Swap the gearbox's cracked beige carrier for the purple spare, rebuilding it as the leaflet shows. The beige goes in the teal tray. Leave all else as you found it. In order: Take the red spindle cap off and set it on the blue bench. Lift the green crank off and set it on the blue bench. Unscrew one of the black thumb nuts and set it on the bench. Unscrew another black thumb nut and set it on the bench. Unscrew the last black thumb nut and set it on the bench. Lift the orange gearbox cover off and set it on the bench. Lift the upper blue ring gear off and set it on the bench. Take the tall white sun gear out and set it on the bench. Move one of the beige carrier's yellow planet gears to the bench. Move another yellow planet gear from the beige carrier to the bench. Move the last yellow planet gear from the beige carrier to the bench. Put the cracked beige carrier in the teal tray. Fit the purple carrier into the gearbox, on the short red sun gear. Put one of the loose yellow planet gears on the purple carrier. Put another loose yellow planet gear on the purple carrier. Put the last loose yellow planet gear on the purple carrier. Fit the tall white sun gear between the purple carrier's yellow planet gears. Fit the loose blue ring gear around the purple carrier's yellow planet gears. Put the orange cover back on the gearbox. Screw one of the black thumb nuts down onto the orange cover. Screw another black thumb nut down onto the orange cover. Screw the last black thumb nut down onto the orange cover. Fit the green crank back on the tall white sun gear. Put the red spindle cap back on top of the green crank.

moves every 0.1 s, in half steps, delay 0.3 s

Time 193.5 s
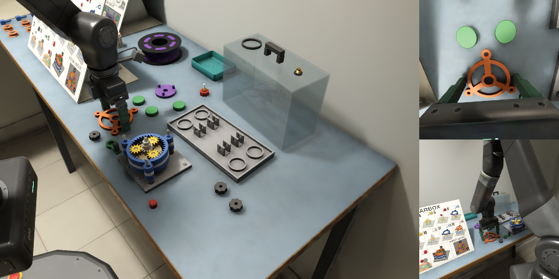C543 R440643417500600499563500422100e405502391

R525414461
R542434439
R555460418
R562482405500500500500
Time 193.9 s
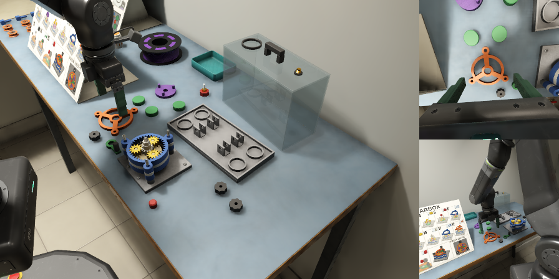C543 R440628415500600500563500422100e398496379

R567494400
R564500403
R560502411
R550502426
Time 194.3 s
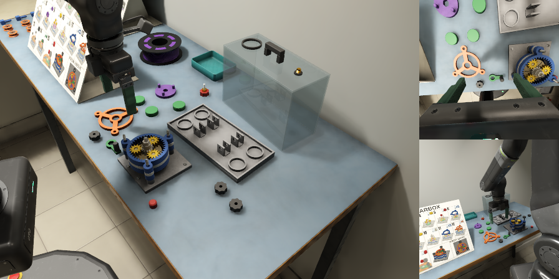C543 R451618399500600500563501422100e397492366

R537504444
R522510467
R510514483
hold
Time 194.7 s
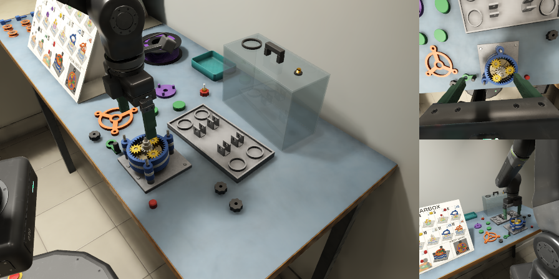C543 R464618381499600501563501422100e403493362

R500502498
hold
hold
R498514500
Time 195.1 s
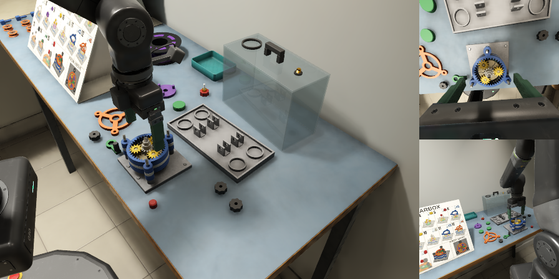C543 R467620376500600500563500422100e406493362

R498530500
R498542500
R500542498
R500536498
R498526500
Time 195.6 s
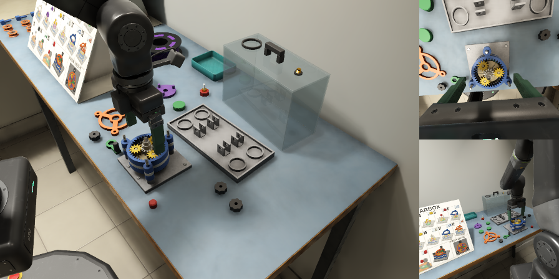C543 R467623376500600500563500422100e408494363

R498514500
hold
hold
R498498500500500500460
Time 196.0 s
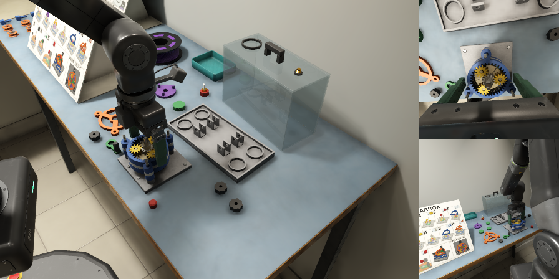C543 R467631376500600500563500422100e414497366

R498498500500500500460
R498500500500500500460
R498500500500500500460
R498500500500500500490
R500500498500500500490
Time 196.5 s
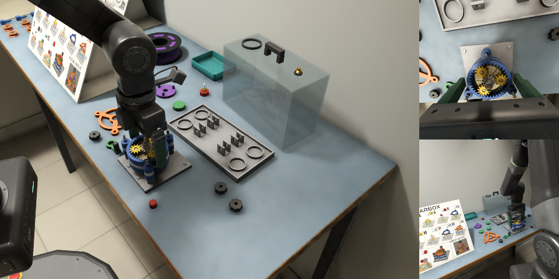C543 R467631376500600500563500422091e415497366

R500500498500500500490
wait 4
R498492500
R498484500
R498478500
R498472500
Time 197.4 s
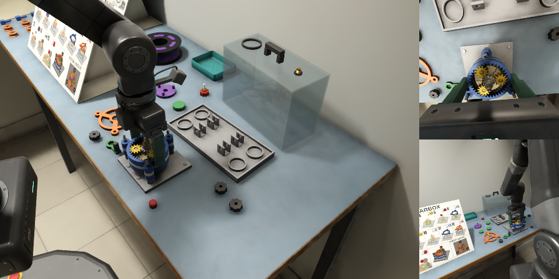C543 R467631376500600500563500422087e415497366

R500464500
R500458498
R498464498
R498476500
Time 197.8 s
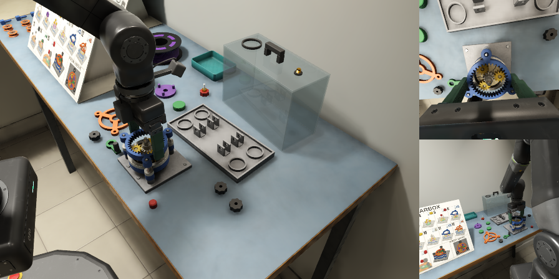C543 R467626376500600500563500422087e411496365

hold
R500496500
hold
hold
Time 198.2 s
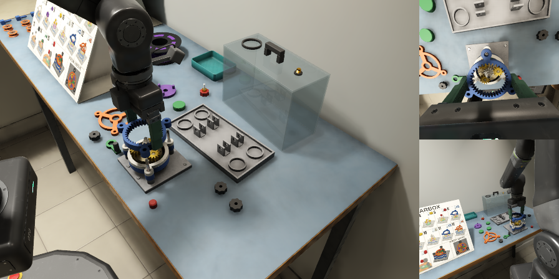C543 R467620376500600500563500422087e406493362

R501490494
R506482487
R520486466
R537494446
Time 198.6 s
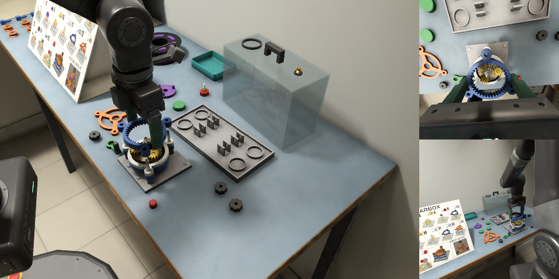C543 R467620376499600500563500422087e406493362

R552498422
R562500405
R567506398
R567514400
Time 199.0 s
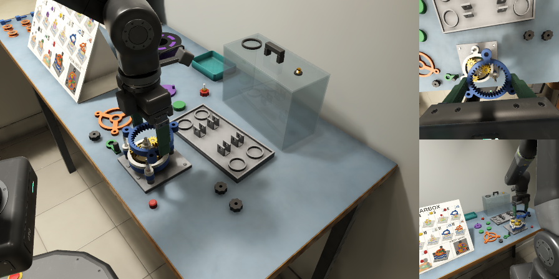C543 R473617367499600500563501422087e407493359

R555536414
R543560433
R525578459
R512584481
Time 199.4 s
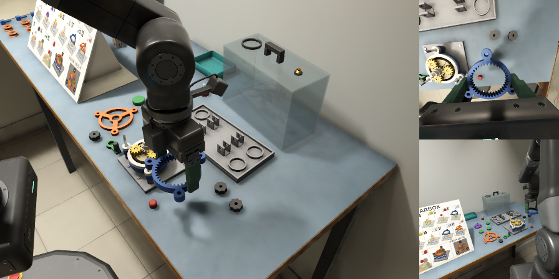C543 R487619346499600501563501422087e419497353

R503572494
R498552500
R496532501
R496520501
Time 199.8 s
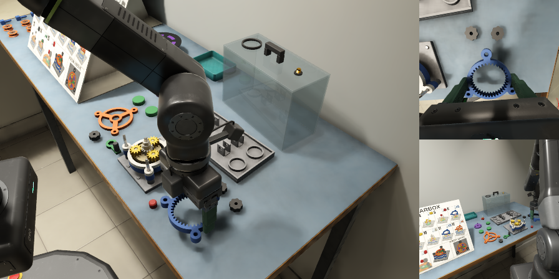C543 R492636338499600500563501422087e434505351

R498510500
hold
hold
R498500502500500498513
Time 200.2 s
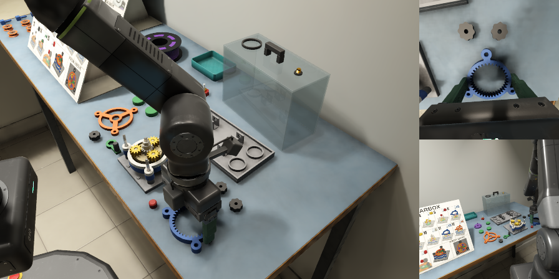C543 R492643338499600500563500422087e440508351

R498500502
hold
R498500500500500500500
hold
hold
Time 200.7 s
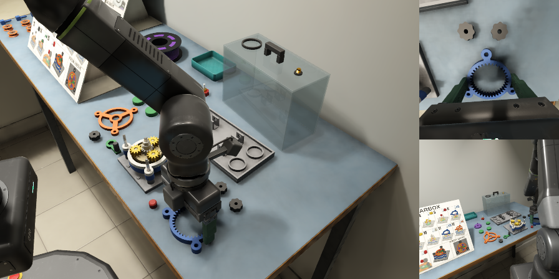C543 R492643338500600500563500422087e440509351

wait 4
R498498502
hold
hold
hold
R498484500500500500460
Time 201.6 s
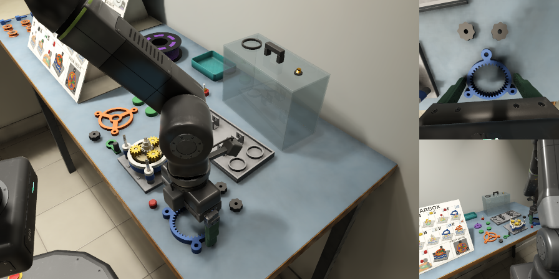C543 R492643338500600500563500422100e440509351

R498464502500500500460
R496434503500500500460
R491412509
R478406530
R463418552500500500460
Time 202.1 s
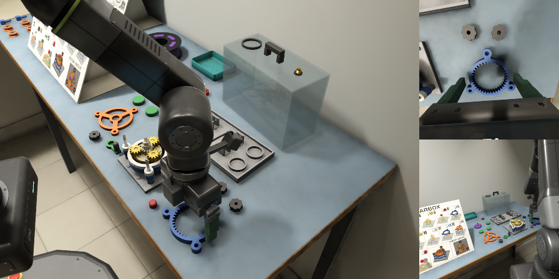C543 R492638339500600500563500422100e438507351

R446446580500500500465
R433472598
R428490606
R431498602
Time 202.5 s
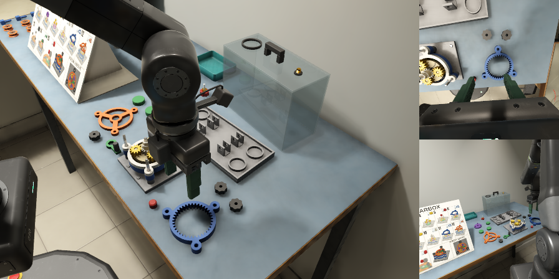C543 R487620347500600500563500422060e422498352

R441500585
R454502565
R471508541
R485514520
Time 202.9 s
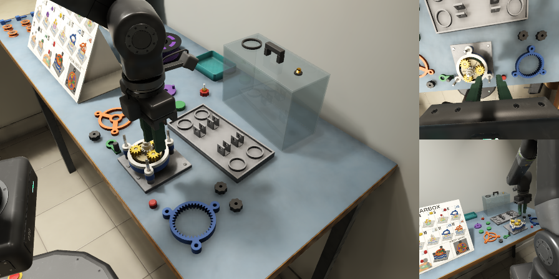C543 R472618368500600499563499422028e409494359

R495512507
hold
hold
hold
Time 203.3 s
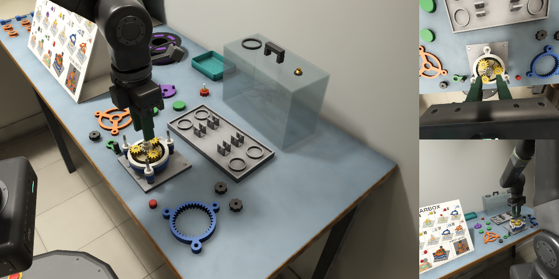C543 R467620376500600500563500422028e405493361

hold
hold
R500500498
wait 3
R498510500
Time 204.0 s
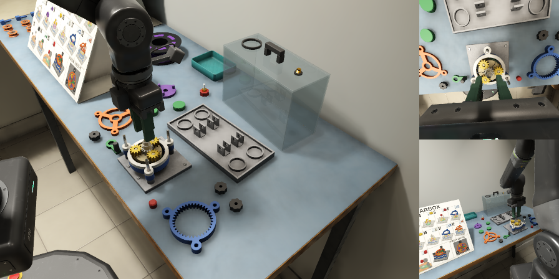C543 R467620376500600500563500422028e406493362

R498522500
R498528500
R498530500
R500526500
R498520500
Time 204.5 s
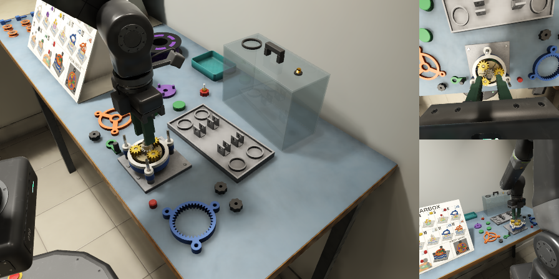C543 R467623376500600500563500422028e408494363

R498510498
hold
hold
R498500500500500500472
